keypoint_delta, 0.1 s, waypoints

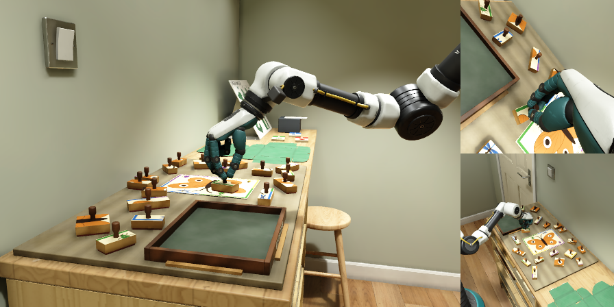R -7 199 825, 0 100 0, -99 0 -12, 1, tips 15 39 124, 24 53 125, 5 57 125, -10 40 61, -21 40 55. Base. Camera 277, 0 19 98, 100 -1 0

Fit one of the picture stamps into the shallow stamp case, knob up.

R500471491496500500504500501t501509497i499496498m500494497r500500499l501500500 B500500500
